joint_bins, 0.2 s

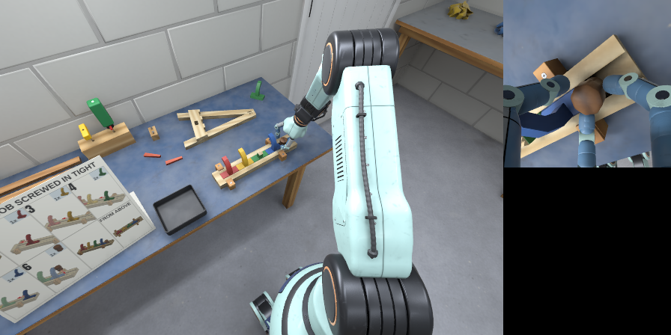R joints 34 49 91 45 31 86, 516 -274 48, 32 14 -94, -87 -36 -35, 39, tips 0 -28 146, 24 13 146, -24 13 146. Torso joints 280. Base. Camera 34 173 760, 50 -30 -82, -51 -86 0

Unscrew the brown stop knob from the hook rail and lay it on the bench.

120 123 138 112 103 200 74 128 127 128 128 128 128 128 128 128 128 128 128 128
